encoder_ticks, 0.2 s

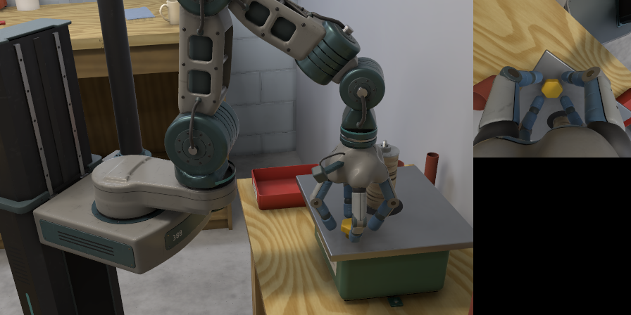R joints -9 -6 -2 133 0 49 -98, 483 95 182, 0 0 -100, -39 92 0, 55, tips 0 -37 157, 37 0 157, 0 37 158, -37 0 158. Torso joints 569. Base. Camera 675 -702 712, -42 79 -44, 89 45 -4
1949,1980,2028,3557,2044,2608,934,55,0,-37,157,37,0,157,0,37,158,-37,0,158,569,0,0,2048

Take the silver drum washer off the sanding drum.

1944,1988,1987,3524,2043,2681,970,56,0,-38,157,38,0,157,0,38,157,-37,0,157,569,0,0,2048
